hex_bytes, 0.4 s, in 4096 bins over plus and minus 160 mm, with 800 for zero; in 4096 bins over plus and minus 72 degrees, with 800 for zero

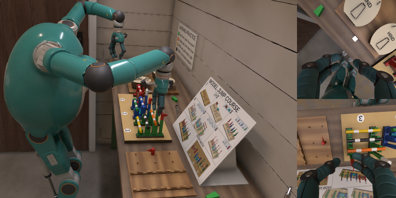R 87 521 1016, -1 100 4, -15 -4 99, 26, tips 0 -22 145, 12 21 146, -12 21 147. L -149 496 1647, 1 100 0, 80 -1 -60, 28, tips 0 23 145, 12 -22 146, -12 -22 147. Base. Camera 685, 4 42 90, 100 -9 0

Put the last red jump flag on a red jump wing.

95A6B786D80E7FBC01CA4800800800800800800800800800800800800800800800C6F800800800800800800800800800800800800
